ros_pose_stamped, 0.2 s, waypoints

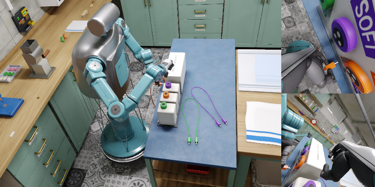R 472 -81 1098, 14 38 -91, 31 86 41, 13, tips 17 27 106, 17 67 108, 6 43 74. L 378 -32 922, 40 -82 -40, 5 -42 91, 4, tips 18 -32 107, 19 -59 107, 6 -45 62. Base. Camera 750 -1301 2158, -27 67 -69, 96 23 -15
right_pose: {position: {x: 0.4719, y: -0.0807, z: 1.0976}, orientation: {x: 0.167, y: 0.963, z: 0.206, w: 0.038}}
right_gripper: {position: 0.0134}
right_thumb: {thumb_x: 0.0168, thumb_y: 0.0269, thumb_z: 0.1063}
right_index: {index_x: 0.0174, index_y: 0.0672, index_z: 0.1075}
right_middle: {middle_x: 0.0062, middle_y: 0.0434, middle_z: 0.0745}
left_pose: {position: {x: 0.3780, y: -0.0322, z: 0.9221}, orientation: {x: 0.828, y: 0.129, z: 0.160, w: 0.522}}
left_gripper: {position: 0.0043}
left_thumb: {thumb_x: 0.0182, thumb_y: -0.0324, thumb_z: 0.1068}
left_index: {index_x: 0.0190, index_y: -0.0586, index_z: 0.1069}
left_middle: {middle_x: 0.0065, middle_y: -0.0449, middle_z: 0.0622}
base: {forward: 0.0000, left: 0.0000, turn_left: 0.000}

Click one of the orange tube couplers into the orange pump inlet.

right_pose: {position: {x: 0.5047, y: -0.0721, z: 1.0915}, orientation: {x: 0.146, y: 0.968, z: 0.202, w: 0.032}}
right_gripper: {position: 0.0135}
right_thumb: {thumb_x: 0.0168, thumb_y: 0.0268, thumb_z: 0.1063}
right_index: {index_x: 0.0174, index_y: 0.0668, index_z: 0.1073}
right_middle: {middle_x: 0.0062, middle_y: 0.0435, middle_z: 0.0748}
left_pose: {position: {x: 0.3801, y: -0.0321, z: 0.9222}, orientation: {x: 0.828, y: 0.125, z: 0.157, w: 0.523}}
left_gripper: {position: 0.0000}
left_thumb: {thumb_x: 0.0194, thumb_y: -0.0407, thumb_z: 0.1026}
left_index: {index_x: 0.0204, index_y: -0.0481, index_z: 0.1015}
left_middle: {middle_x: 0.0064, middle_y: -0.0454, middle_z: 0.0618}
base: {forward: 0.0001, left: -0.0001, turn_left: 0.000}
